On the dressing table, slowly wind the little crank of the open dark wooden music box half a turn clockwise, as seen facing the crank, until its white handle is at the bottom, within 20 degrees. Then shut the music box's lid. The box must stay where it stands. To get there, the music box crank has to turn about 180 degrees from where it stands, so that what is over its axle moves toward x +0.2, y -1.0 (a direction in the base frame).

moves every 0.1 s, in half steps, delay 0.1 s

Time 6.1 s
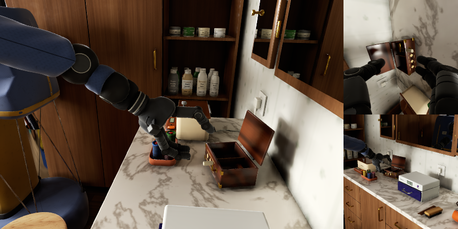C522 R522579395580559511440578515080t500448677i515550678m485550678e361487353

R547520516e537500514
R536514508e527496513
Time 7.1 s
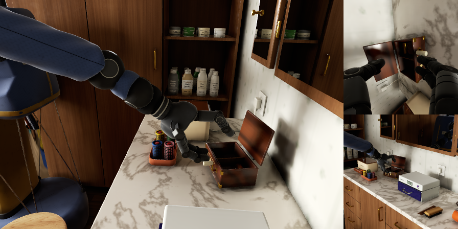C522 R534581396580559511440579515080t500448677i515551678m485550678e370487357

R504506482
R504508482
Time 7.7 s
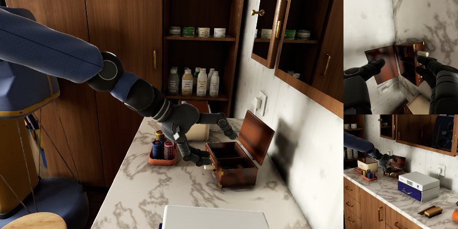C522 R534582392580559512440579515080t500448677i515551678m485550678e370488357

R504514482i500499500
R502514483
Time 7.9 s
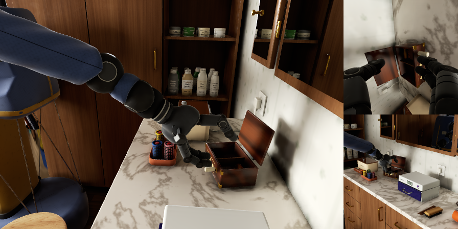C522 R535582390580559512440579515080t500448677i515551678m485550678e370488357

R503514485
R504516486
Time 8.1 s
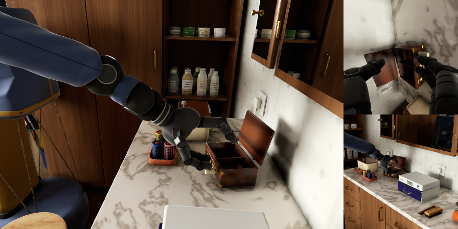C522 R535583389580559512440578515080t500448677i515550678m485550678e370489356

R504516486
R505518488
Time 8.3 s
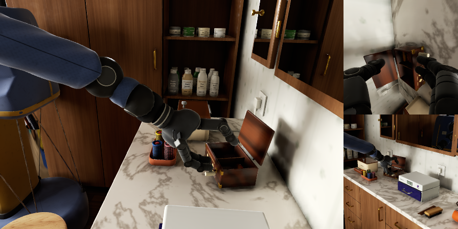C522 R535584388580559511440578515079t500448677i515548678m485550678e370489356

R504518491i500503500
R502520492
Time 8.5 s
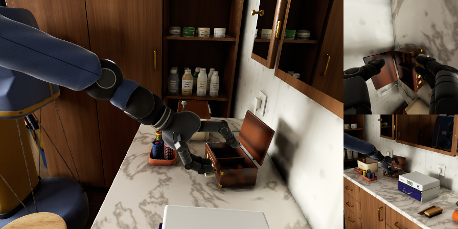C522 R535585387580559511440579515078t500448677i515547678m485550678e370490357

R502520495i500505500
R502522495
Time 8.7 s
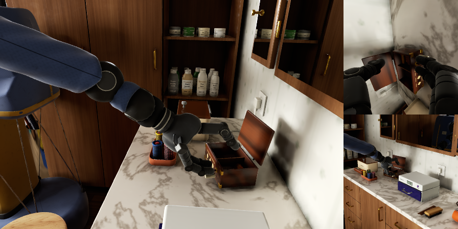C522 R535586386580559511440579515078t500448677i515547678m485550678e371490356

R501522497i500506501
R502520499i500507501
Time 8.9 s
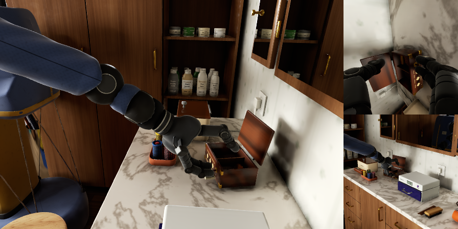C522 R535588386580559511440579515078t500448677i515547678m485550678e371491357

R503520501
R501520502i500507500e498492501
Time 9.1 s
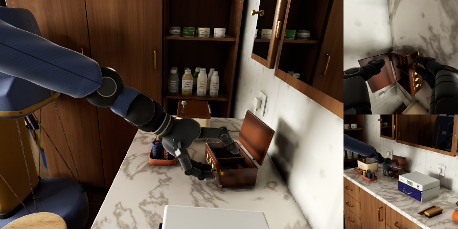C522 R535589386580559511440579515079t500448677i515549678m485550678e372491357

R501520502e500484504
R501518502i500507500e501482506
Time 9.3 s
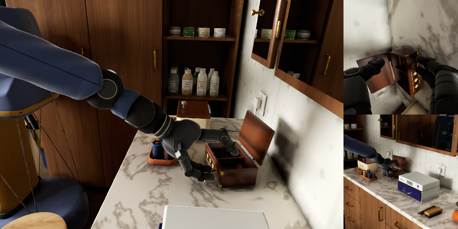C522 R535590386580559511440579515079t500448677i515549678m485550678e373490357

R500518504
R500520504i500507500
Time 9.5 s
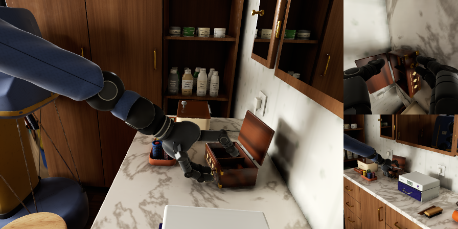C522 R535591387580559511440579515079t500448677i515549678m485550678e374489358

R500520504i500508500
R500518504
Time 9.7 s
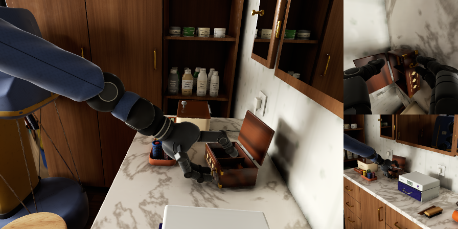C522 R535593387580559511440579515079t500448677i515549678m485550678e374489358

R500516509
R500512509
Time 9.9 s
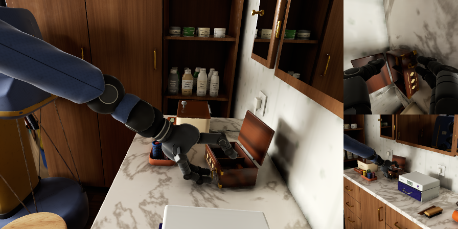C522 R535594388580559511440579515081t500448677i515552678m485550678e374490358

R502512508
R501510506
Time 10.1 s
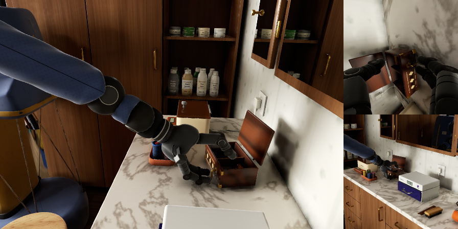C522 R535594389580559511440579514081t500448677i515552678m485550678e375490359

Ri500504500
hold
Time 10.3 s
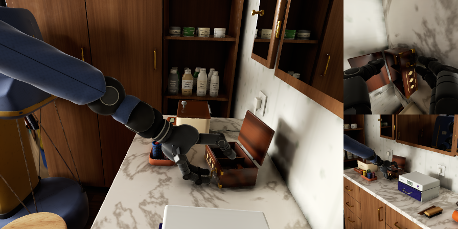C522 R535595389580559511440579514081t500448677i515553678m485550678e375490359

Ri500503500
hold
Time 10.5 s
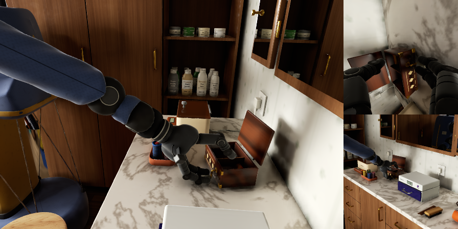C522 R535595389580559511440579514081t500448677i515553678m485550678e375490359

Ri500502500
hold
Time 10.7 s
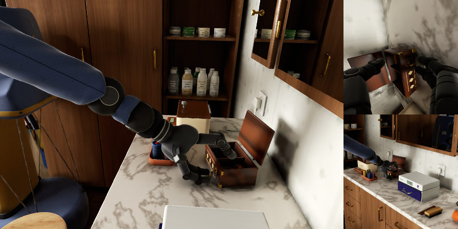C522 R535595389580559511440579514081t500448677i515553678m485550678e375490359

hold
Ri500501501
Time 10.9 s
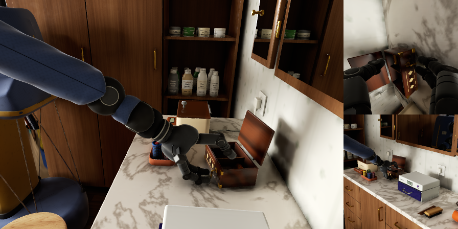C522 R534595389580559511440579514081t500448677i515552678m485550678e375490359

R502502499t500505500i500496500m500495500
R500492500i500495500
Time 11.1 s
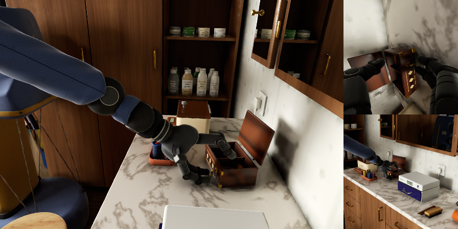C522 R534595389580559511440579514081t500448677i515552678m485550678e375490359

R497478499m500496500
R494460497500500500500t500501500i500499500m500499500
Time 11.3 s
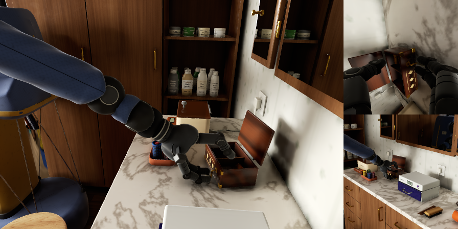C522 R534593390580559511440579515074t500452677i515549678m485547678e374488358

R495448496498498501500t500504500i500497500m500497500
R509434500494494506500t500501500i500499500m500499500
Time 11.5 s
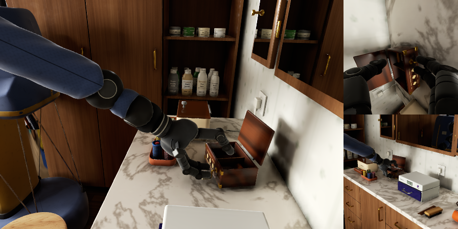C522 R533588390580559511440579514072t500452677i515548678m485546678e371486358

R528426505490492507500i500498500
R549430515487490509500
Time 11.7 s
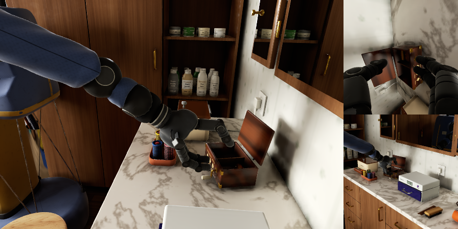C522 R534580390579561512438578510069t500454677i515547678m485545678e372480361

R565444520485490510500t500499500
R579458521485490510500i500499500e568450563
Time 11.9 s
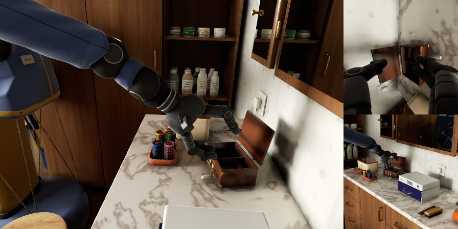C522 R540573392576564512435576504070t500454677i515547678m485545678e379474367

R585474518485490510500e574464567
R585492516489492508500e576478566
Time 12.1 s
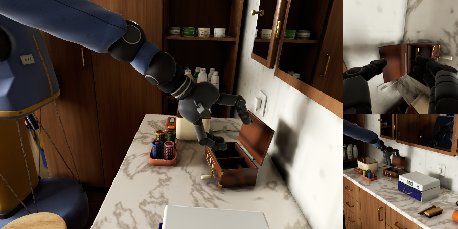C522 R548568394573567511433574498070t500453677i515546678m485545678e387471374

R582504513492494506500e571490560
R570518508495496503500e559504546
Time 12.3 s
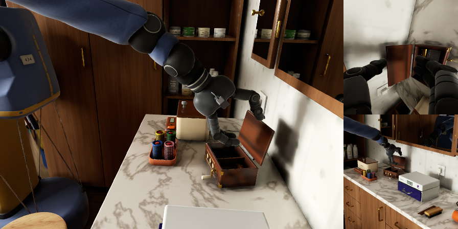C522 R557568396571570511430571493070t500453677i515546678m485545678e396471380

R553528506e542510532
R530538500e521512514
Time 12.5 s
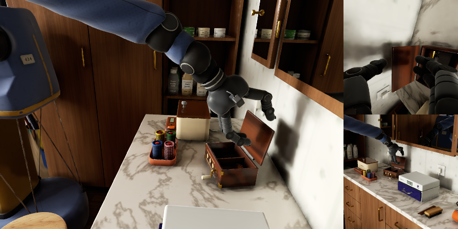C522 R564569397570571511430570490070t500453677i515546678m485545678e402473384

R512538498e507510501
R501538497e499508494
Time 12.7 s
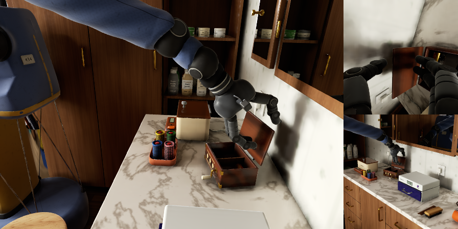C522 R566573397570571511430570490070t500453677i515546678m485545678e404475385

R499528498e494502494
R499518498e494496497
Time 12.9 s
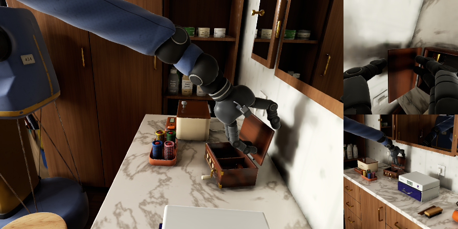C522 R566576397570571510430571491070t500453677i515546678m485545678e404477384

Re495492498
hold
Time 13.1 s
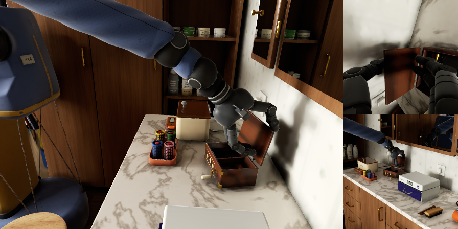C522 R566577397570571510430571491070t500453677i515546678m485545678e404477384

hold
hold
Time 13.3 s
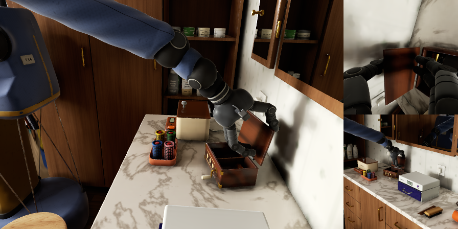C522 R566577397570571510430571491070t500453677i515546678m485545678e404477384

hold
R501506497
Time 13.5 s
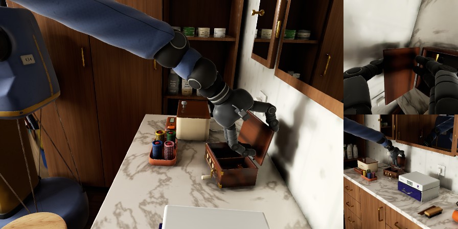C522 R566577397570571510430571491070t500453677i515546678m485545678e404477384

R500506496
hold
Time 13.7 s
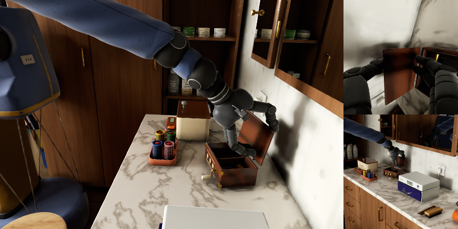C522 R565577397570571510430571491070t500453677i515546678m485545678e404477384

hold
hold
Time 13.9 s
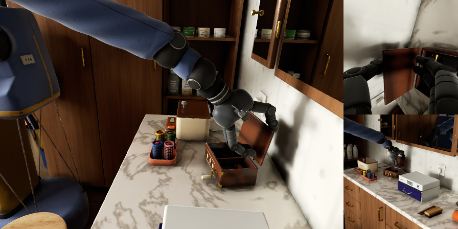C522 R565577397570571510430571491070t500453677i515546678m485545678e404477384

hold
hold
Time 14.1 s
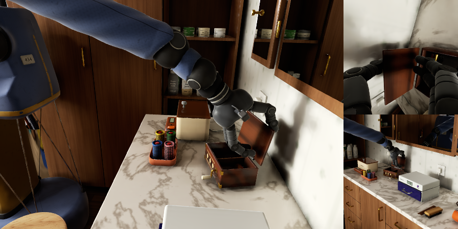C522 R565577397570571510430571491070t500453677i515546678m485545678e404477384

hold
hold
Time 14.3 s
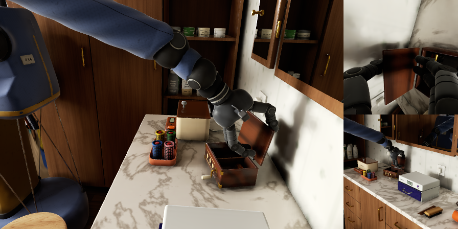C522 R565577397570571510430571491070t500453677i515546678m485545678e404477384

hold
hold
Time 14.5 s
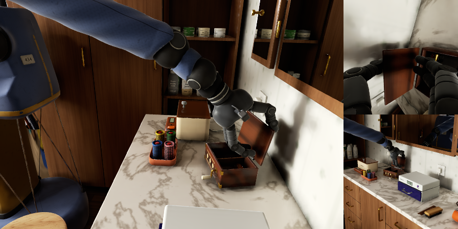C522 R565577397570571510430571491070t500453677i515546678m485545678e404477384

hold
hold
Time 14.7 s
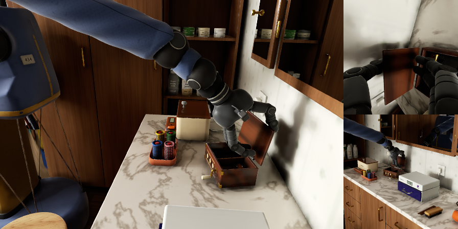C522 R565577397570571510430571491070t500453677i515546678m485545678e404477384

hold
hold
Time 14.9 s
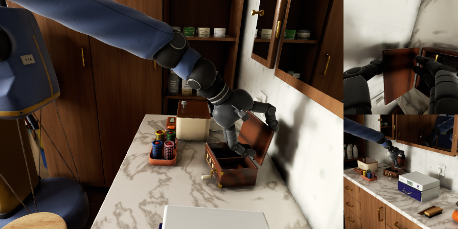C522 R565577397570571510430571491070t500453677i515546678m485545678e404477384

hold
R501502497498500501500t500503500i500497500m500497500
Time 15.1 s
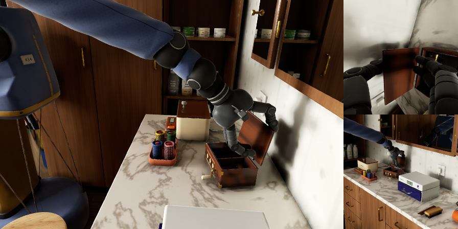C522 R565577397570571510430571491070t500453677i515546678m485545678e404477384

R499500498t500512500i500488500m500488500
R492496498i500488500
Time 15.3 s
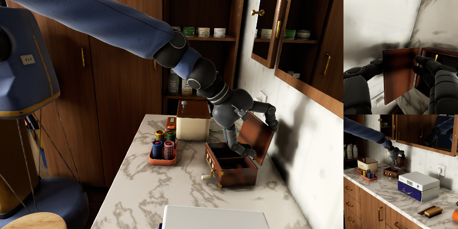C522 R565577397570571510430571490064t500456677i515543678m485542678e404476384

R484494495500502500500t500499500i500488500m500488500
R478494493i500487500m500488500
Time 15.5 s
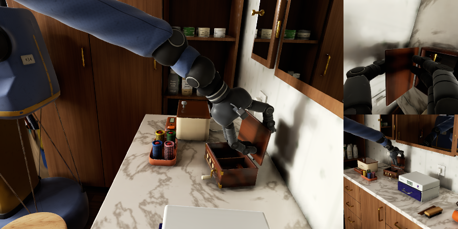C522 R563576396570571509430571490050t500462677i515535678m485534678e402475383

R475496495i500487500m500488500
R476498493t500506499i500499499m500500499
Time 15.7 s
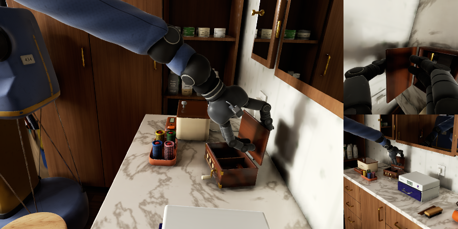C522 R560575396570571509430571490049t500456677i515527678m485527678e399473382

R476498493t500517498i500497498m500497498
R474502494t500526494i500491496m500491496
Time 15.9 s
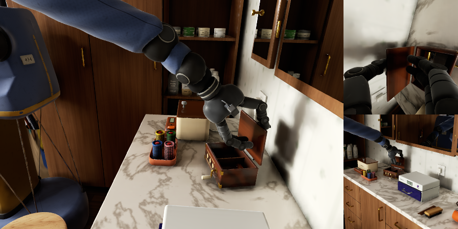C522 R557574396570571509430571491042t500463676i515527678m485527677e397472380

R474504494t500528492i500484495m500483495
R474506494t500522493i500484495m500483495
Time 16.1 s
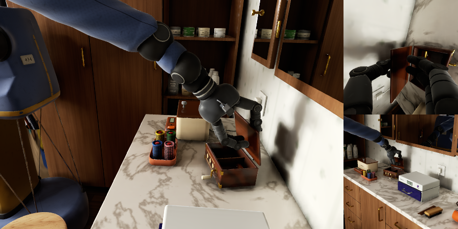C522 R554573395570571509430571491016t500480672i515519675m485519675e394471378

R474510494t500514496i500487497m500487497
R477510494t500508498m500490498e471494479
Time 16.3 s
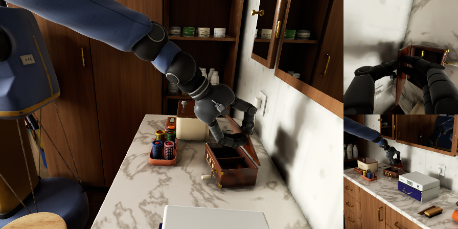C522 R551574395570571509430571491004t500487670i515514674m485514674e392471377

R477510494t500502501i500495500m500494500
R477512494t500500501i500497500m500497500
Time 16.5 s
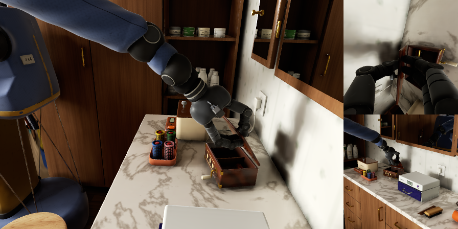C522 R549575394570571509430571491004t500486672i515513675m485512675e390471375

R479514495t500498502i500500501m500499501
R482518496t500498502i500502502m500501501
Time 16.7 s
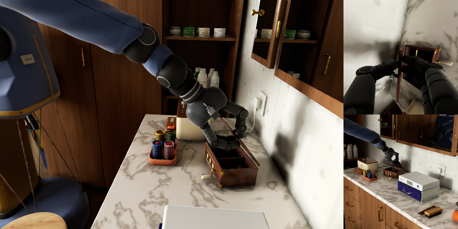C522 R546576394570571509430571490005t500485673i515512675m485512675e388471373

R484524495t500497502m500502502
R484528495i500506501m500506501
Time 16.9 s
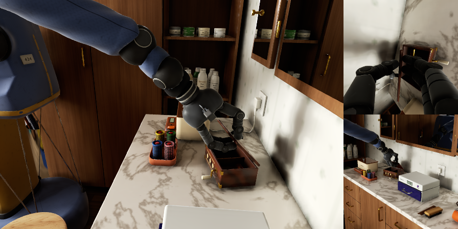C522 R544578394570571509430571491008t500483674i515514677m485513676e386472372

R486528494t500494503i500508502m500509502
R488526495t500495502
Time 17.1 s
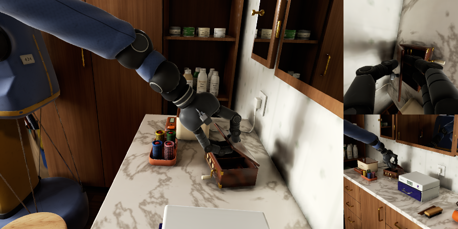C522 R542580394570571509430571490014t500481675i515517677m485517677e385473371

R488526495i500504501
R491526496t500498500
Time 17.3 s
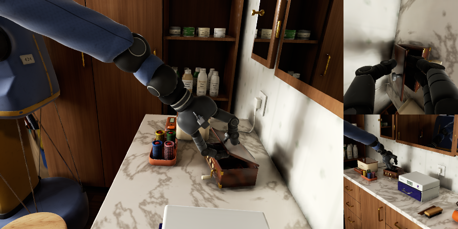C522 R541582393570571509430571490021t500478677i515521678m485521678e385474370

R494526497
R491522496
